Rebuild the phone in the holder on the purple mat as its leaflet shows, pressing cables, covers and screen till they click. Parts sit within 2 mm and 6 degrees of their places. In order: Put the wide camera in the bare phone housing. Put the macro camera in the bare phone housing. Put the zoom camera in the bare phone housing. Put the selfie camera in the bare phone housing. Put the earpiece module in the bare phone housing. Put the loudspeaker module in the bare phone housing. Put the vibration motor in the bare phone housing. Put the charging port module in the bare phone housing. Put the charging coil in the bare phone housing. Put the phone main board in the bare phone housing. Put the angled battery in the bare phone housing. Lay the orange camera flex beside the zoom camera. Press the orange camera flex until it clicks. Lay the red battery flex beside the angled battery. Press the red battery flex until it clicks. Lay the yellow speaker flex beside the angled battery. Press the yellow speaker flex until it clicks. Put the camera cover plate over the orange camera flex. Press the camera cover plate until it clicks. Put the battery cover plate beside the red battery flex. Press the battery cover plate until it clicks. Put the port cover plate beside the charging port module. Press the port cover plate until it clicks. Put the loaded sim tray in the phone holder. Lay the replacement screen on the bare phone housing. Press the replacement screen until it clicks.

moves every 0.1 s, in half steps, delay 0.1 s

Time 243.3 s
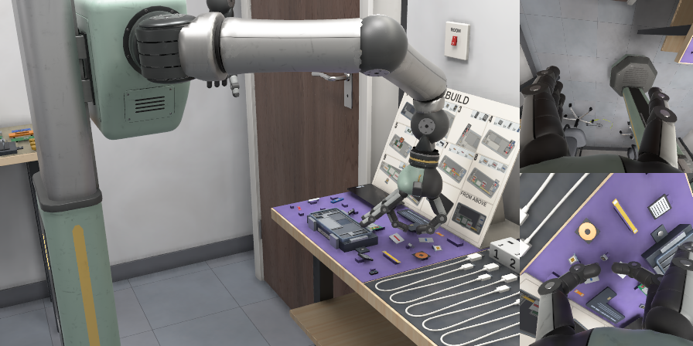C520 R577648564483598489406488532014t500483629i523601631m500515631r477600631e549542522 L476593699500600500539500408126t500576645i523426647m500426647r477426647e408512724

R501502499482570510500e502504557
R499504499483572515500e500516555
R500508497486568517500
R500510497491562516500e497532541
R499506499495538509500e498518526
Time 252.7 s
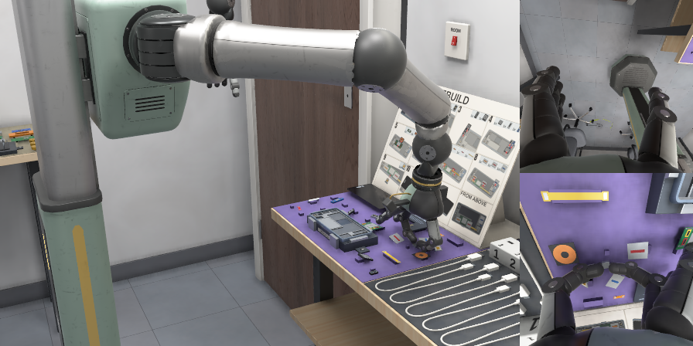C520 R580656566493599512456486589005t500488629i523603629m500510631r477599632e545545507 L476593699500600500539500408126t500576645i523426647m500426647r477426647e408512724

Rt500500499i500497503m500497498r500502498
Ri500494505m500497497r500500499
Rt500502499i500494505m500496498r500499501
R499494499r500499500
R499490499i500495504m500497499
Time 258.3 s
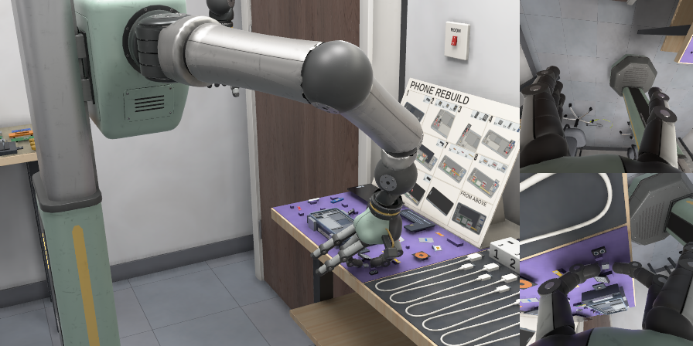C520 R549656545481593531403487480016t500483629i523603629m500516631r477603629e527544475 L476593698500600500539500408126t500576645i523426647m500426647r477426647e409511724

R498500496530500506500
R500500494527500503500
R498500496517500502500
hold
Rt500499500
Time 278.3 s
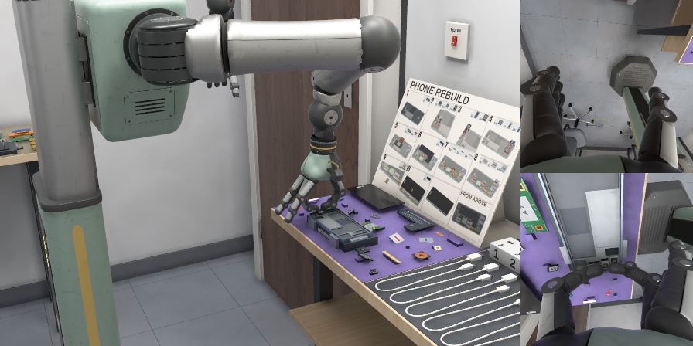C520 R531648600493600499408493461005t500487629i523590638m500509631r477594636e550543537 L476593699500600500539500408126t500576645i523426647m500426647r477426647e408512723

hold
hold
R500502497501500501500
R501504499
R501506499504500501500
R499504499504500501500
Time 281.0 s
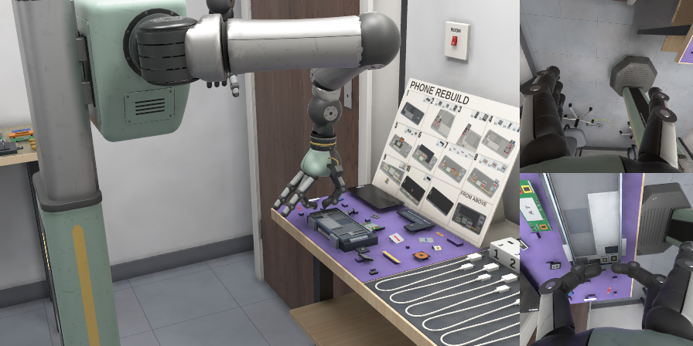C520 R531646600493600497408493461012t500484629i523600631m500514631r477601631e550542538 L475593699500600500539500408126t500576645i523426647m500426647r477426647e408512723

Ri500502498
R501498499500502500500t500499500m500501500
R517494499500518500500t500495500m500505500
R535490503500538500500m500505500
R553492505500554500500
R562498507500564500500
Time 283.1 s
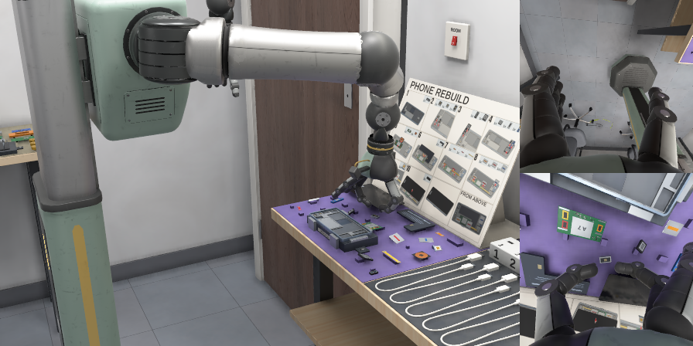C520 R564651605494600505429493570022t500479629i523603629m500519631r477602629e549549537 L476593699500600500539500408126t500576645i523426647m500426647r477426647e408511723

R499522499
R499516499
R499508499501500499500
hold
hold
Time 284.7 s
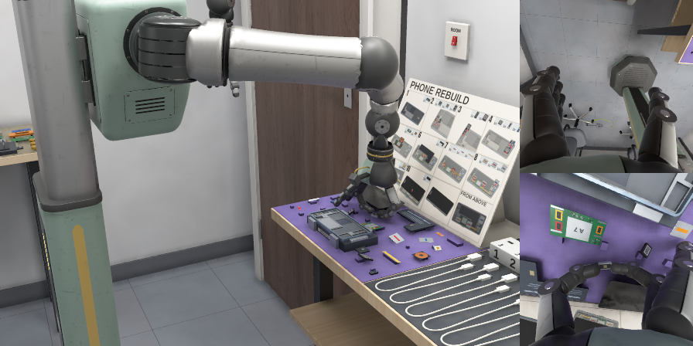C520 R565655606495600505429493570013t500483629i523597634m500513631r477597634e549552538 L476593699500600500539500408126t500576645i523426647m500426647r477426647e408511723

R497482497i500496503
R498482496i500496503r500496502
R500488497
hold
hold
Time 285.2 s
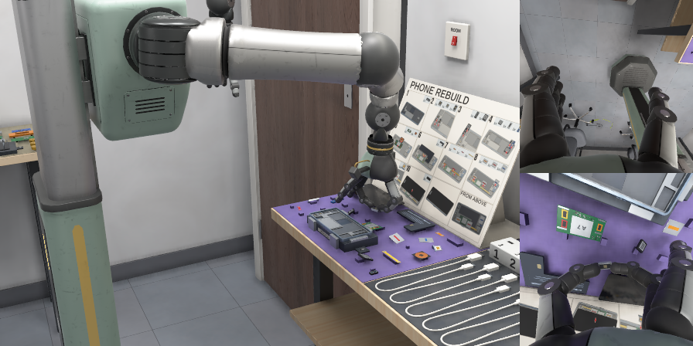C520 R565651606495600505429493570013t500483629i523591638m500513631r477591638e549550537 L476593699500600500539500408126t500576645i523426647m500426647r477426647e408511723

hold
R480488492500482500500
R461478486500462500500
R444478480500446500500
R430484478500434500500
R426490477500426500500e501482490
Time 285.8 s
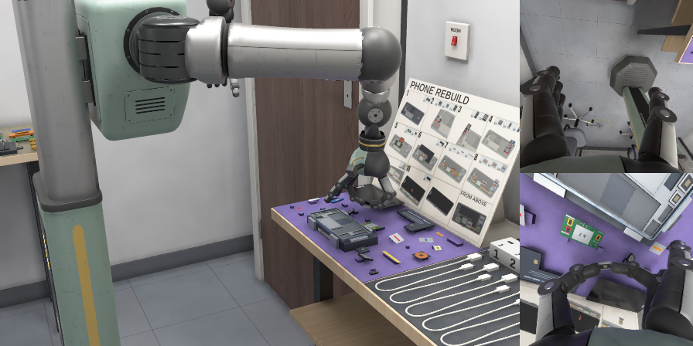C520 R557648603494600504414493550013t500483629i523591638m500513631r477591638e549547534 L476593699500600500539500408126t500576645i523426647m500426647r477426647e408511723

R426494477499426501500e500482497
R427498478499432501500e500484503
R434500479500436503500
R444502483501446501500
R456502486500458500500
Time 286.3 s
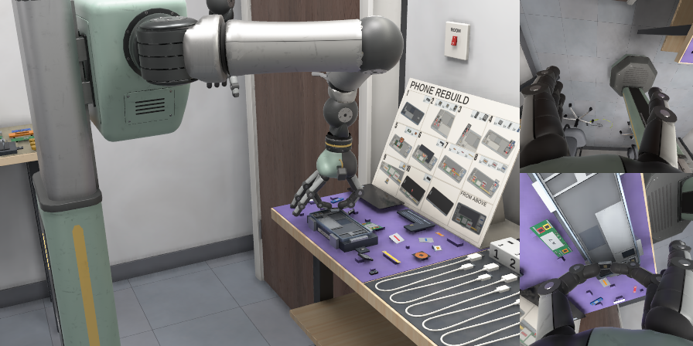C520 R538647597492600499401492486013t500483629i523591638m500513631r477591638e550543533 L475593699500600500539500408126t500576645i523426647m500426647r477426647e408512723

R467506488499470501500
R477506492499480501500
R489504495500490500500
hold
hold
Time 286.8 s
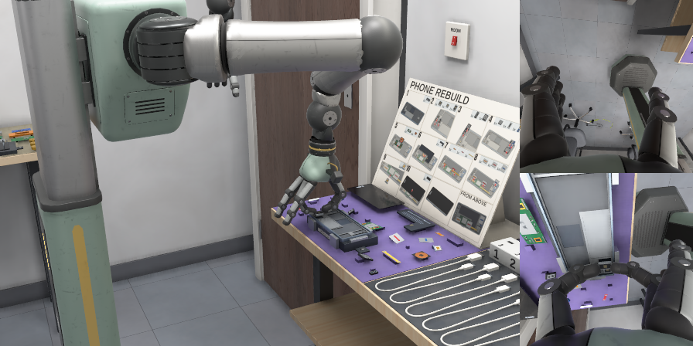C520 R530648595493600497408492461013t500483629i523591638m500513631r477591638e550543534 L476593699500600500539500408126t500576645i523426647m500426647r477426647e408512723

hold
R499502499
R499506499
R500506497
R500506497
hold
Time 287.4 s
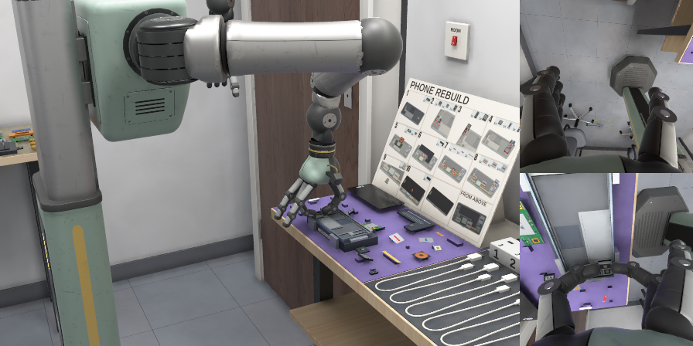C520 R530649595493600497408492461013t500483629i523591638m500513631r477591638e550544534 L476593699500600500539500408126t500576645i523426647m500426647r477426647e408512723

hold
hold
Rt500501499m500498499
Rt500500499m500499500
R499498499t500499500m500501500
Rt500499500
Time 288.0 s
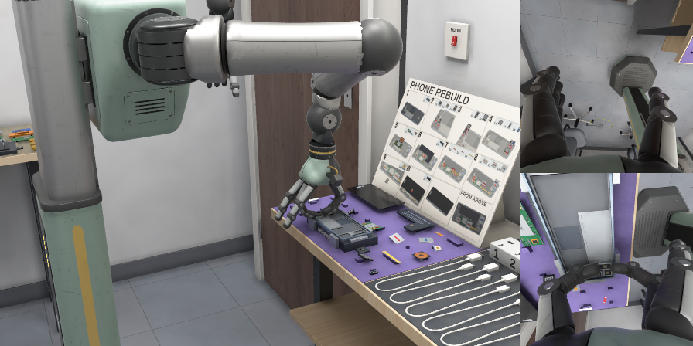C520 R530650595493600497408492461013t500482629i523591638m500513631r477591638e550544534 L476593699500600500539500408126t500576645i523426647m500426647r477426647e408512723

R499494499t500498500i500501500m500502500r500501500
R500490497t500497500i500506496m500505500r500506496
R500484497t500499500i500508494m500504500r500508495
R500480497r500508494
Ri500505496r500506495
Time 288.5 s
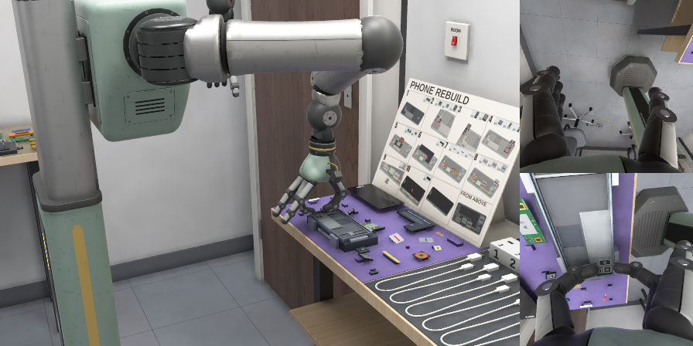C520 R530647595493600497408492461020t500480629i523597634m500517631r477598633e550543534 L476593699500600500539500408126t500576645i523426647m500426647r477426647e408512723

R499496499i500504496
hold
Ri500503497
R500498494t500499500i500502498m500501500
R506496479r500504496
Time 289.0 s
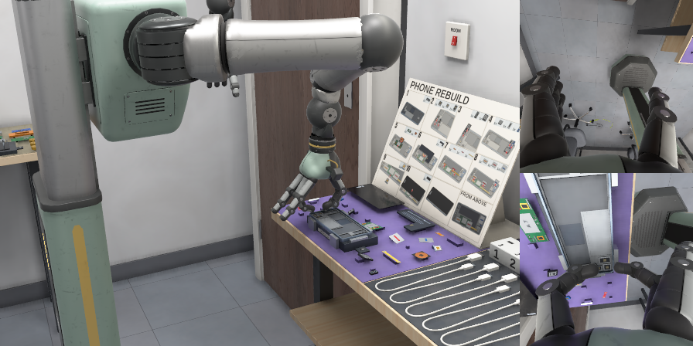C520 R530646595493600497408492461020t500480629i523599632m500518631r477599632e550542534 L476593699500600500539500408126t500576645i523426647m500426647r477426647e408512723

R514492459501500499500
R522492438
R527496421501500499500i500503498e492486421
R531498411501500499500
R533498410501500499500i500504496
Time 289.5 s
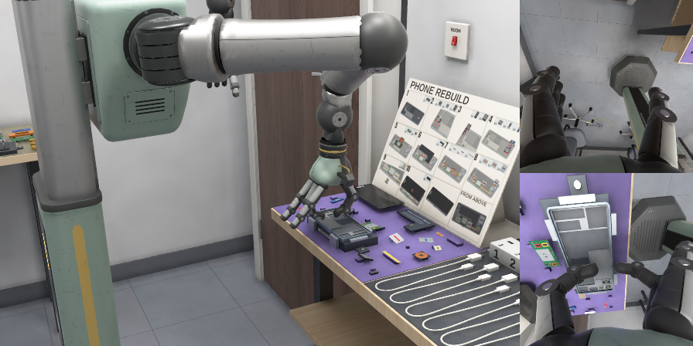C520 R536645580494600498408494461021t500480629i523599632m500519631r477599632e549540520 L476593699500600500539500408126t500576645i523426647m500426647r477426647e408512723

R533500407i500503497
R533504407500500497500
R533506410
R531506414500500497500e465494426
R527506421
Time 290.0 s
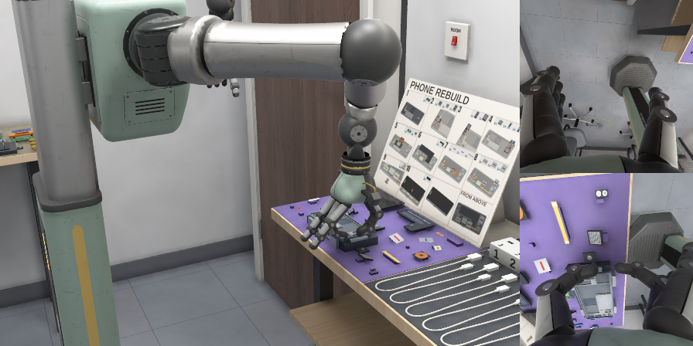C520 R545646556495600499408495461022t500480629i523602629m500519631r477599632e541539495 L476593699500600500539500408126t500576645i523426647m500426647r477426647e408512723

R523508431501500499500
R520510444
R517512453
R513514463499500499500
R506516476
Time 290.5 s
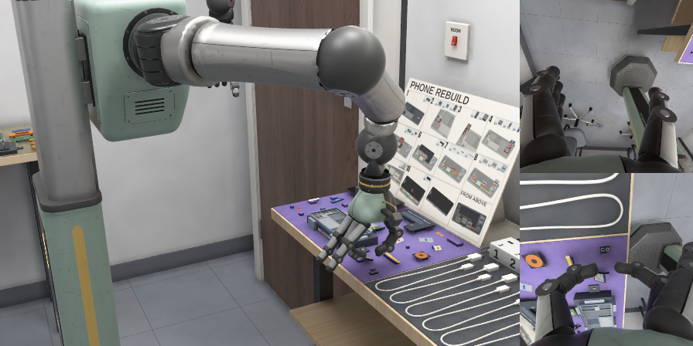C520 R551649540496600500408496461022t500480629i523602629m500519631r477599632e532540481 L476593698500600500539500408126t500576645i523426647m500426647r477426647e408512723

R502510489
hold
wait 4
R499498501
hold
hold
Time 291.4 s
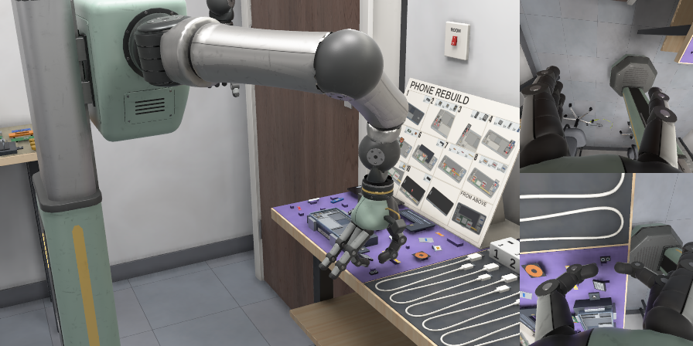C520 R552651538497600499408496461022t500480629i523602629m500519631r477599632e531541480 L476593698500600500539500408126t500576645i523426647m500426647r477426647e408512723

hold
R497510500501500499500
R497522500
R497524497
R499518499e502518504
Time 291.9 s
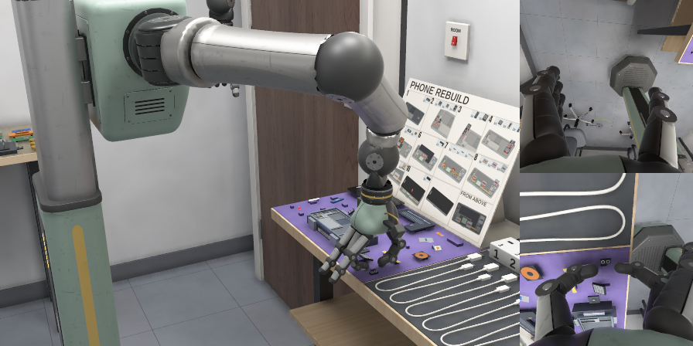C520 R552654538497600500408497461022t500480629i523602629m500519631r477599632e532542480 L476593698500600500539500408126t500576645i523426647m500426647r477426647e408512723

hold
hold
hold
Rt500502500m500498500r500504497
Rt500505500m500495500
R499500499m500495500
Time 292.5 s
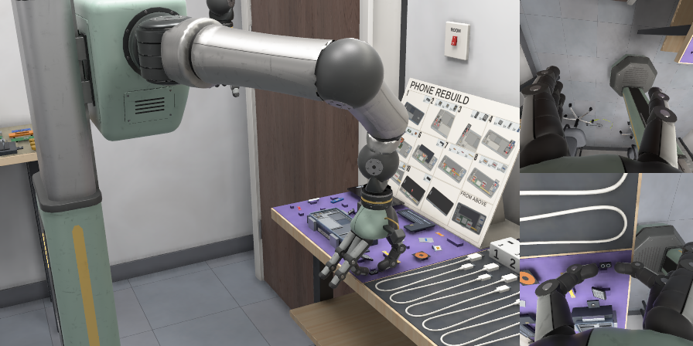C520 R552656538497600500408497461021t500480629i523602629m500518631r477600632e532544480 L476593698500600500539500408126t500576645i523426647m500426647r477426647e408511723

Rt500504500m500495500
Rt500503500m500496500
Rt500503500
Rt500500499i500499501m500498498r500499501
Ri500495504m500497498r500496503
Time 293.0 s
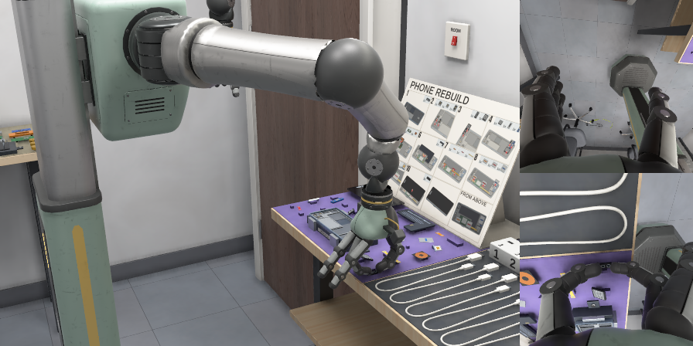C520 R552656538497600500408497461011t500484630i523602629m500513631r477603629e532544480 L476593698500600500539500408126t500576645i523426647m500426647r477426647e408511723

Rt500502499i500494505m500495498r500495504
R499494501t500502499i500494505m500496499r500495504
R499490501i500495504r500494505
R499486499i500495504r500494505
R499484499i500496503r500496503
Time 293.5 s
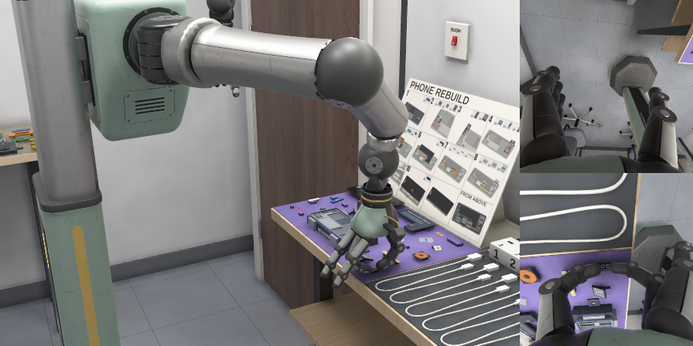C520 R552655538497600500408497461011t500484629i523595635m500512631r477595635e532544480 L476593698500600500539500408126t500576645i523426647m500426647r477426647e408511723

R499482499i500497502r500499500
R499482499
R499488501r500499501
hold
hold
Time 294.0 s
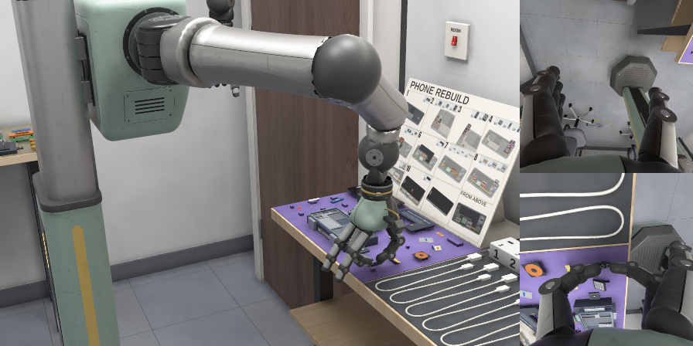C520 R552651538497600500408497461011t500484629i523591638m500512631r477593637e531543479 L476593698500600500539500408126t500576645i523426647m500426647r477426647e408511723

R499498499r500500499
hold
Rr500500499
R496494510
R491486530
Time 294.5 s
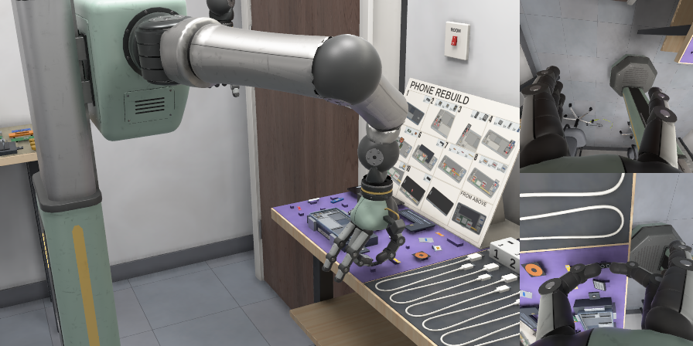C520 R552651538497600500408497461011t500484629i523591638m500512631r477591637e531543479 L476593698500600500539500408126t500576645i523426647m500426647r477426647e408511723

R483480556
R477482580
R473488596
R471492601e551498592
R471494604e547494599
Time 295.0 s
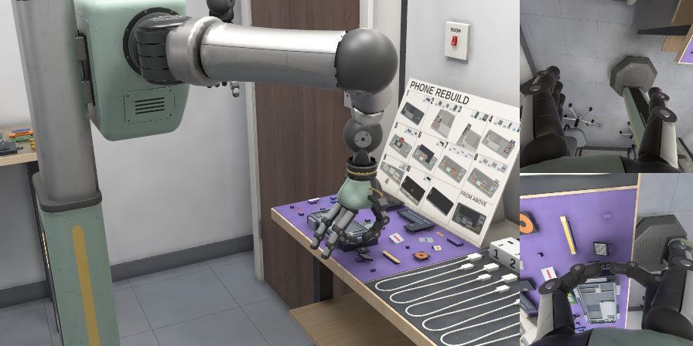C520 R547647558497600499408497461011t500484629i523591638m500512631r477591637e539542491 L476593699500600500539500408126t500576645i523426647m500426647r477426647e408511723

R471494604e540504603
R472496600e531508601
R472498594
R474500586
R478500576
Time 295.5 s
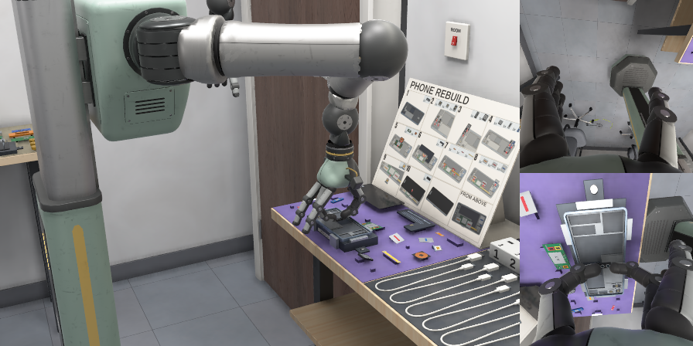C520 R539647585497600499408497461011t500484629i523591638m500512631r477591637e548543518 L476593699500600500539500408126t500576645i523426647m500426647r477426647e408512723

R481502564
R483504553
R487504540
R491504527
R495504514
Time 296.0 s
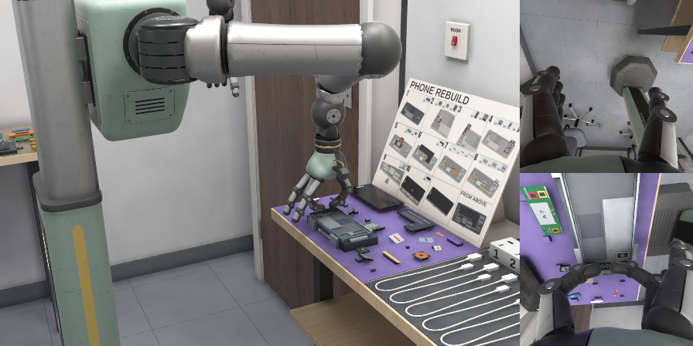C520 R535648601497600499408497461011t500484629i523591638m500512631r477591637e550545535 L476593699500600500539500408126t500576645i523426647m500426647r477426647e408512723

hold
R499498499
hold
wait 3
R500500494
hold
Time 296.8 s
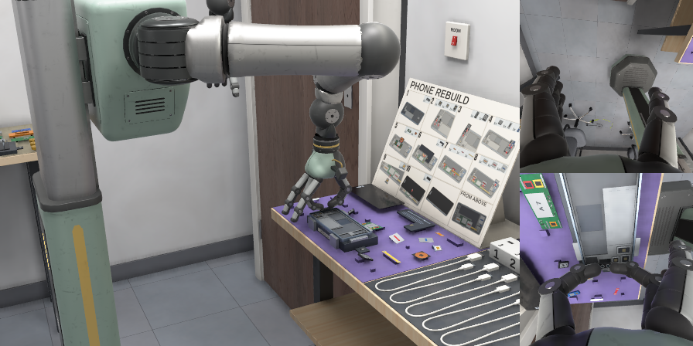C520 R535648602497600499408497461011t500484629i523591638m500512631r477591637e549546537 L476593699500600500539500408126t500576645i523426647m500426647r477426647e408512723

hold
hold
R499502499
R499504499499502499500
R499506499
R499506499
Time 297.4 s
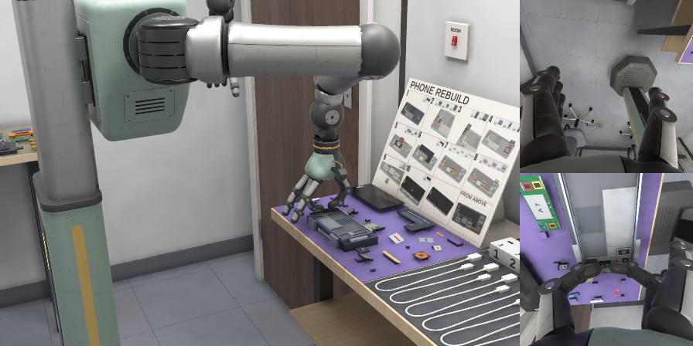C520 R535649602497600499408497461011t500484629i523591638m500512631r477591637e549546538 L476593699500600500539500408126t500576645i523426647m500426647r477426647e408512723

hold
hold
Rm500497499r500500501
Rt500501500m500499500
Rt500499500m500501500r500499500
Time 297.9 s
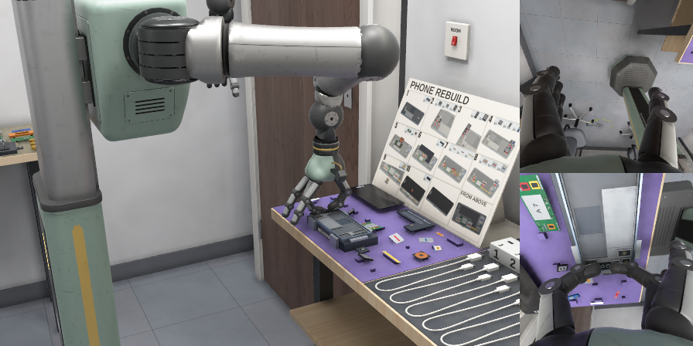C520 R535650602498600499408497461011t500484629i523591638m500512631r477592637e549547538 L476593699500600500539500408126t500576645i523426647m500426647r477426647e408512723

R500498497r500500499
R500494497t500498500m500501500r500500499
R499490499t500497500i500503498m500504500r500503498
R499484499i500507495r500506496
R500482497t500499500i500508494r500506496
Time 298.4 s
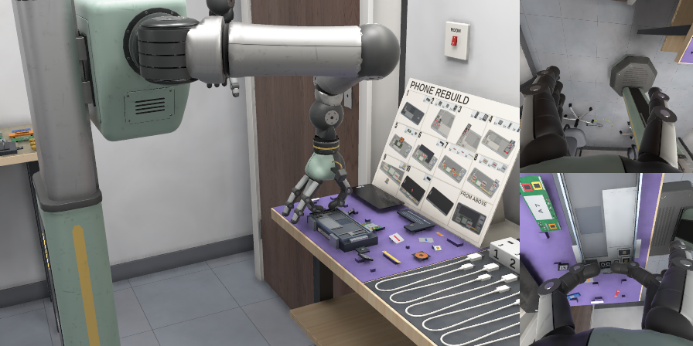C520 R535649602498600499408497461014t500482629i523592638m500514631r477592637e549546538 L476593699500600500539500408126t500576645i523426647m500426647r477426647e408512723

R500486497i500507494r500506496
Ri500505496r500505496
Rm500501499r500505496
Ri500502498
R501498499500504500500t500501500m500500499
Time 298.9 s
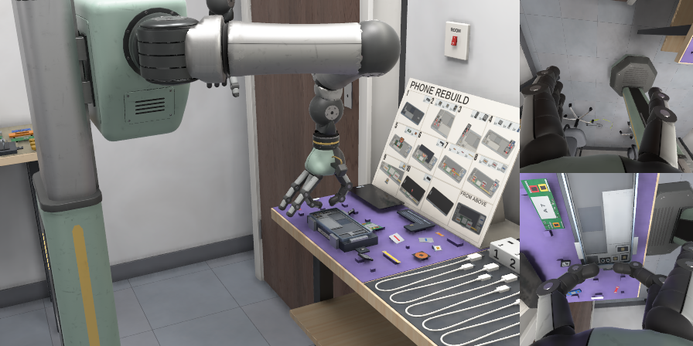C520 R535646602498600499408497461018t500481629i523602630m500517631r477600631e550545537 L476593699500600500539500408126t500576645i523426647m500426647r477426647e408512723

R509494503504530501500e501498493
R517490508510560504500
R522490509513574504500
R522494509513576501500
R522498509511576500500
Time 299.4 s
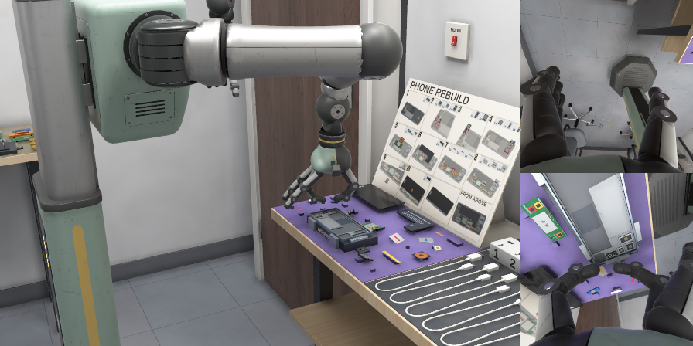C520 R538645604496600505400496498018t500482629i523602629m500517630r477602629e550546533 L476593699500600500539500408126t500576645i523426647m500426647r477426647e408512723

R522500509513576498500
R522500512514578497500e497516483
R520502511513578495500e497514494
R520504511511578491500e499516504
R519506512510578490500e499520518
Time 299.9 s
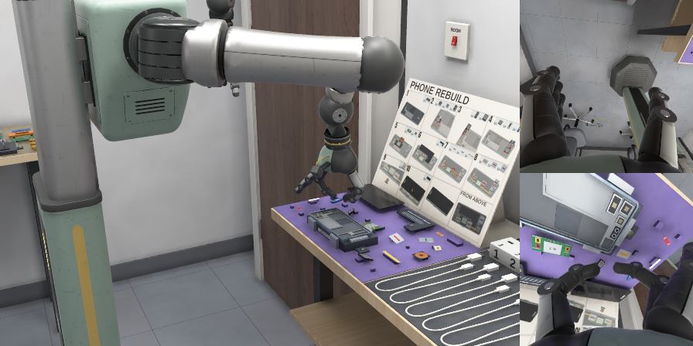C520 R545645608507598516424495565017t500482629i523602629m500517630r477602629e549551527 L476593699500600500539500408126t500576645i523426647m500426647r477426647e408511723

R519506515510578490500e498520534
R519510515507574490500e500506550
R516514512505566489500e500496558
R513516510504552490500e499490557
R506512503503528494500e497492538
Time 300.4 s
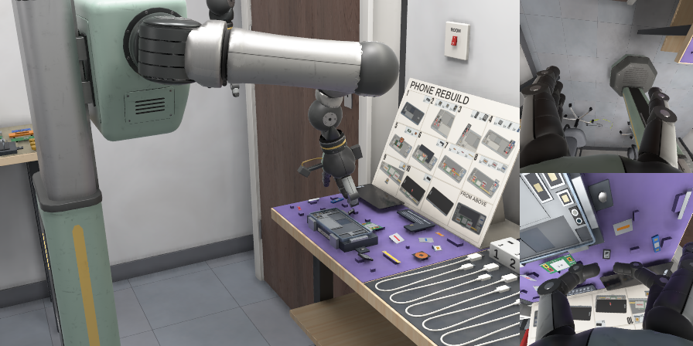C520 R551648612527596511484493598017t500482629i523602629m500517630r477602629e549553537 L476593699500600500539500408126t500576645i523426647m500426647r477426647e408512723

R501504499500510497500
R500498497500502500500
R500498497
R500500497
R499510499500498500500
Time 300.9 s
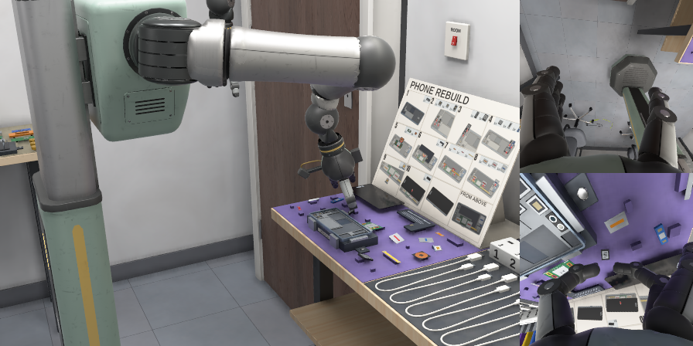C520 R552650612530595508497493600017t500482629i523602629m500517630r477602629e549552542 L476593699500600500539500408126t500576645i523426647m500426647r477426647e408512723

R499520499
R499522499501496501500
R499516499
R500508497
hold
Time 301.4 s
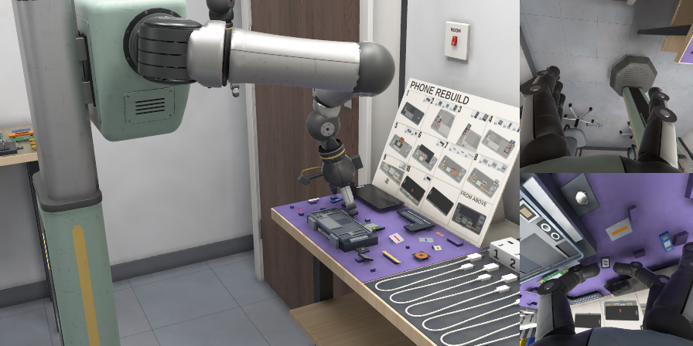C520 R552654612529595509495492600017t500482629i523602629m500517630r477602629e548555542 L476593699500600500539500408126t500576645i523426647m500426647r477426647e408512723

hold
Rt500502500m500499501
Rt500505500m500496501
Rm500495500
Rt500504500m500495500
Rt500504500m500495500
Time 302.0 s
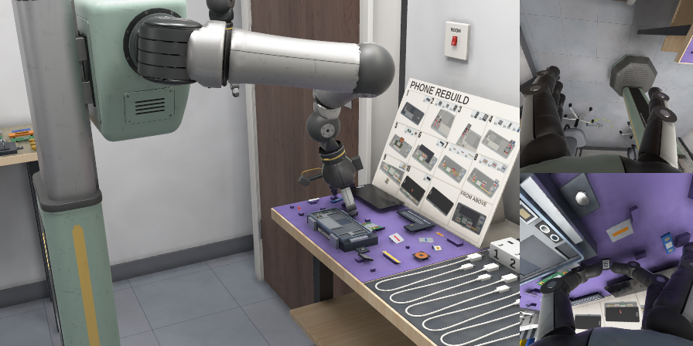C520 R552655612529595509495492600010t500486629i523602629m500513631r477602629e548555542 L476593699500600500539500408126t500576645i523426647m500426647r477426647e408512723

Rm500495500
Rt500499499m500498499
Rt500500498i500497503m500496497r500496503
Ri500496504r500494505
R497496497t500503498i500494505m500496498r500494505
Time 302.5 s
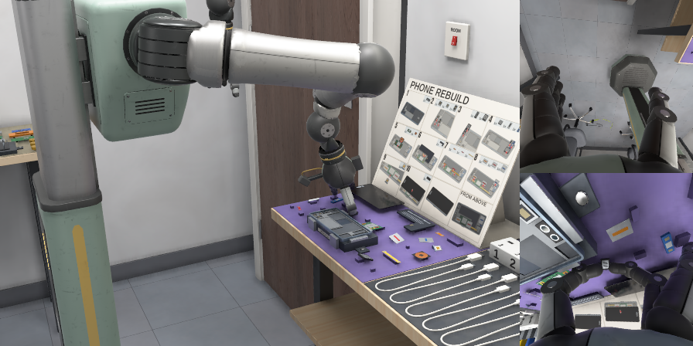C520 R552655612529595509495492600007t500486629i523601630m500511631r477600631e548555542 L476593699500600500539500408126t500576645i523426647m500426647r477426647e408512723

R497490497i500494505r500495504
R500486497t500503499i500496503r500494504
R500484497i500496503
R499482499
R499482499
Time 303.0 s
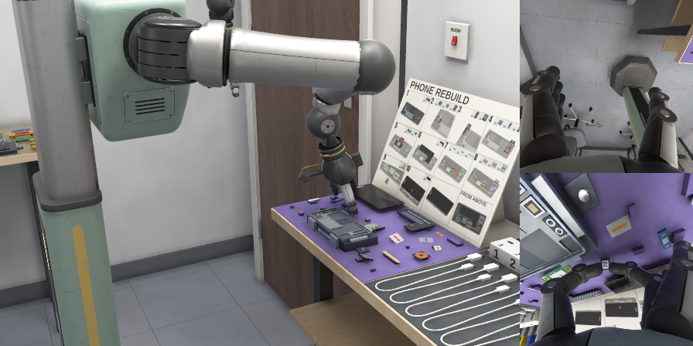C520 R552652612529595509495492600007t500486629i523594636m500511631r477592637e548554541 L476593699500600500539500408126t500576645i523426647m500426647r477426647e408512723

R499488499
hold
hold
R491486489499490516500
R481474482497480533500
